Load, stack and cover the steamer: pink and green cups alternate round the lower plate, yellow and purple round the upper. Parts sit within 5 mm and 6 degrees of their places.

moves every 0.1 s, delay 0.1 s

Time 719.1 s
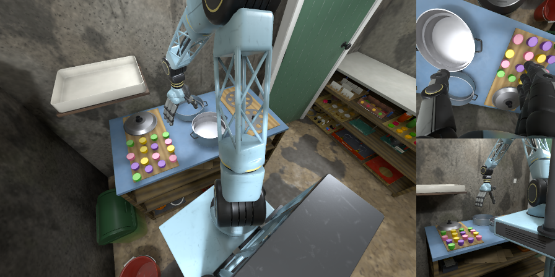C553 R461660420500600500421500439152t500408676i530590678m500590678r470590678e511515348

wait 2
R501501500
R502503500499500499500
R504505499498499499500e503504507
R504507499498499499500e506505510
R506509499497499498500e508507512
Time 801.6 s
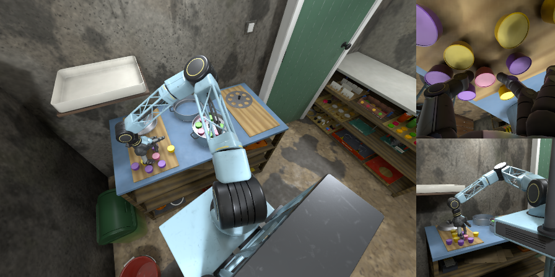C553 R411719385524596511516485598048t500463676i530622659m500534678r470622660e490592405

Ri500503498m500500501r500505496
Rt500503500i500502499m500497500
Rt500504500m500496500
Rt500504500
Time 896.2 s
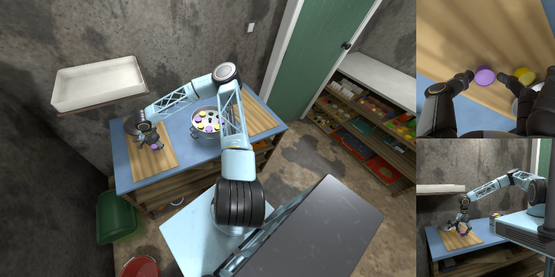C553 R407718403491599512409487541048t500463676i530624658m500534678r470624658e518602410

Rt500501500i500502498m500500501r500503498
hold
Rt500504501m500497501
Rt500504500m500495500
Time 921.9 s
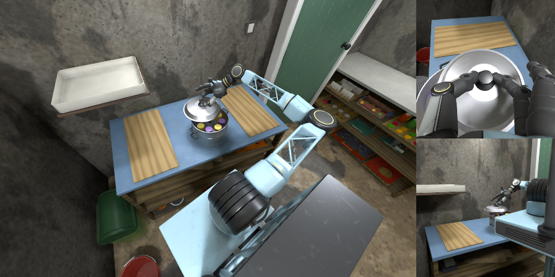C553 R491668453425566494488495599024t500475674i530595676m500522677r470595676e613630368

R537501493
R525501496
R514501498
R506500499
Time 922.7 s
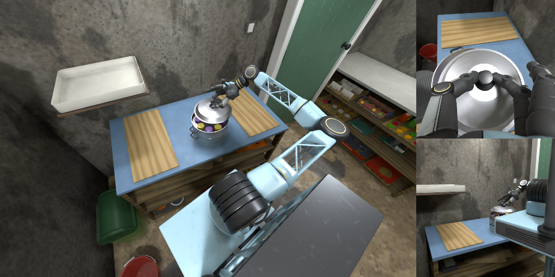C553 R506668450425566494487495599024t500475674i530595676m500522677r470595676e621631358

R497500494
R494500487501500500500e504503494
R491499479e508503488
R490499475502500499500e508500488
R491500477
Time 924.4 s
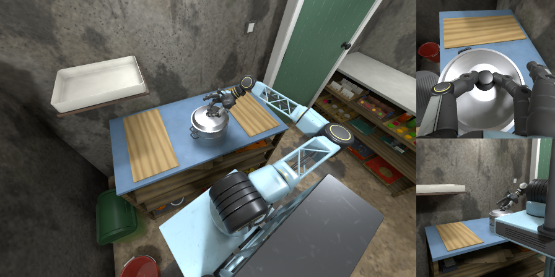C553 R501674438426567495487493599024t500475674i530595676m500522677r470595676e625635352

Rt500499500m500499500
Rm500500501
Rm500501500
Rt500500499
Rt500499500m500500499
Rt500495500i500502499m500504499r500502499
Rt500492501i500515492m500508500r500515492
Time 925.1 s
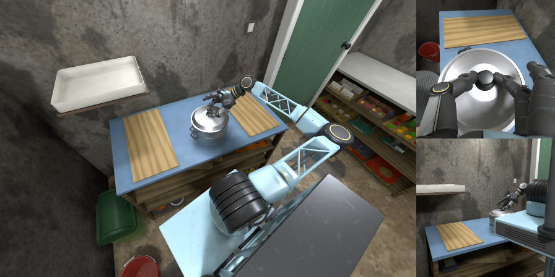C553 R500674438426567495487493599029t500473674i530595676m500525678r470595676e625635352

Rt500492501i500517491r500517491
Rt500496501i500516490m500504501r500516490
R501497500t500497501i500515489m500503501r500515489
R503493500t500495500i500513490m500505500r500513490
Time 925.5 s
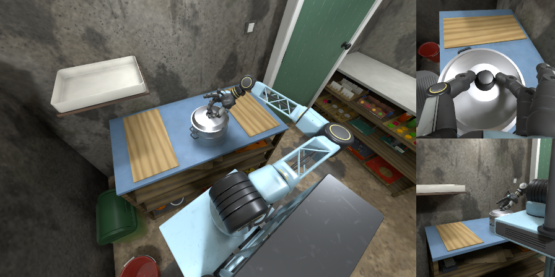C553 R501674438426567495487493599043t500466675i530612667m500532678r470612667e625635352

R506485501t500491500m500508500
R509477502500500499500t500489500i500506496m500511500r500506496
R511471502500499496500t500488500m500512500e500475502
R512467503500498491500t500487500m500512500
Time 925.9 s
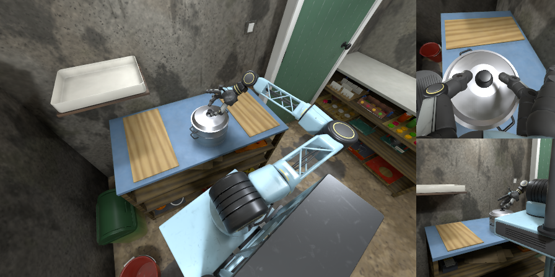C553 R503667438426568495487493599060t500458676i530625657m500541678r470625657e625631351

R512465503500497486500t500487500m500512500e492449511
R512464503500497483500t500487500i500502498m500512500e488442512
R511466502500497484500t500488500m500511500r500502498e485446512
R510470503499498486500t500492500e485450509
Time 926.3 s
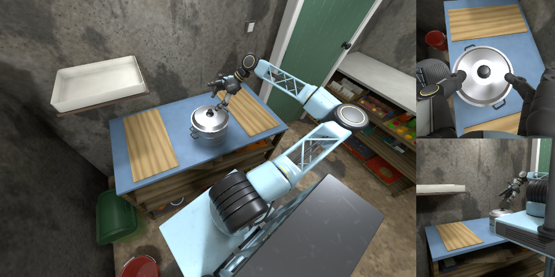C553 R509653439441580493483496598088t500443676i530623659m500555678r470623659e623612355

R507479502499498489500e487463507
R504486501500499492500e491478505
R502493501500499495500e495489503
R501496501r500503497e497494502
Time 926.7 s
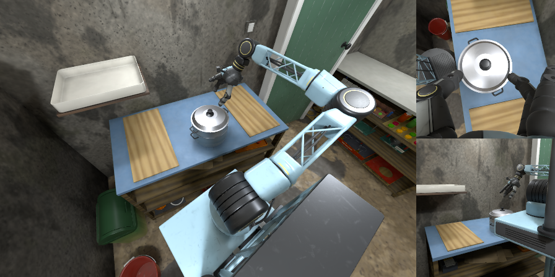C553 R512645440453588491480499598099t500438676i530623659m500560678r470623659e618596358

hold
hold
hold
hold
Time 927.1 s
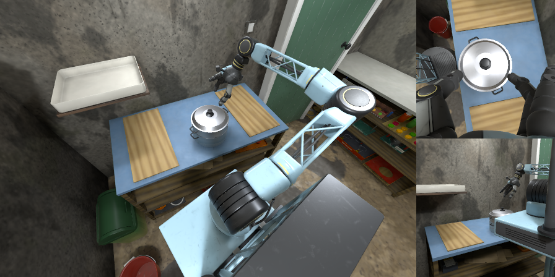C553 R512645440454588491480500598099t500438676i530623659m500560678r470622659e617595358

hold
hold
hold
hold
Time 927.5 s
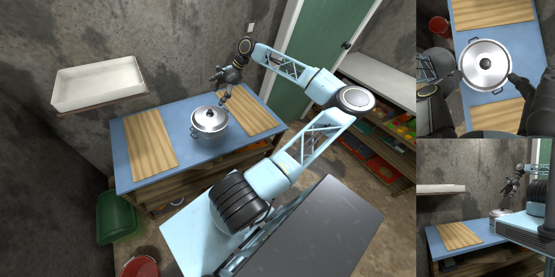C553 R512645440454588491480500598099t500438676i530623659m500560678r470622659e617595358

hold
hold
hold
hold
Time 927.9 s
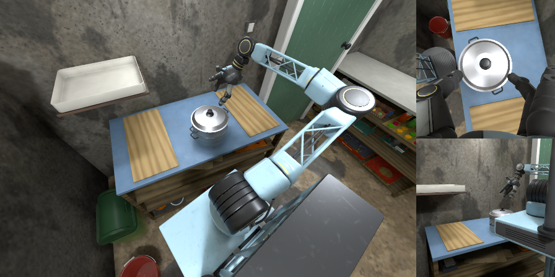C553 R512645440454588491480500598099t500438676i530623659m500560678r470622659e617595358

done
